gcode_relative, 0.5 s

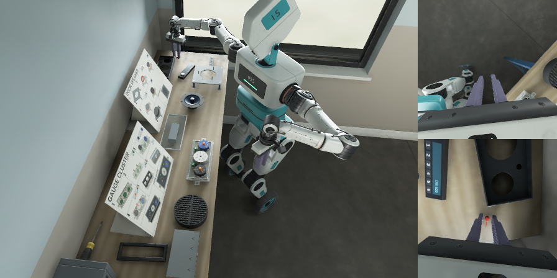R 121 -805 16, 0 -1 -100, 54 -84 1, 26. L 335 330 152, 0 0 -100, 100 10 0, 23. Base. Camera 1000 841 1225, -39 -53 -75, -83 56 3

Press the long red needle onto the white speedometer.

T1 G91 G1 X-0.3 Y0.4 Z7.5 A0.0 B0.0 C0.0 S6.6
